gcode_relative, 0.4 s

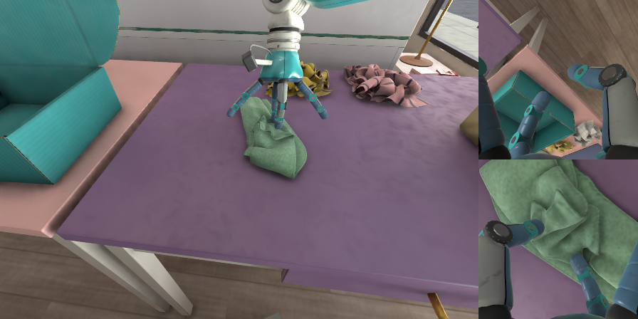R 474 -211 839, -37 14 -92, 87 -31 -39, 41, tips 0 -27 123, 96 0 108, 0 27 123, -96 0 108. L 268 266 1101, 1 1 -100, -94 33 -1, 30, tips 0 22 123, 95 0 110, 0 -21 123, -93 0 111. Base. Head -18 45. Camera 154 -25 1086, 67 -22 -71, -31 -95 0

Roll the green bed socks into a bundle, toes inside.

T1 G91 G1 X3.2 Y-3.5 Z21.9 A-2.6 B-6.5 C-1.6 S41.1
